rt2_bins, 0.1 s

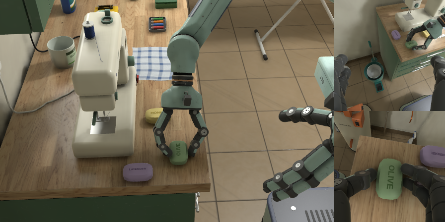R 667 97 27, 8 61 -79, 99 3 12, 46, tips 0 -35 177, 15 30 177, -15 36 178. L 477 342 284, 69 -29 -66, -31 -95 9, 152, tips 0 92 177, 15 -91 178, -15 -91 178. Camera 703 875 891, 0 -73 -68, -100 3 -3

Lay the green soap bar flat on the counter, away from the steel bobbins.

0 128 128 133 128 128 128 176 128 126 128 128 128 128 128 129 128 128 128 128 128 128 128 0 128 128 128 128 128 128 128 128 128
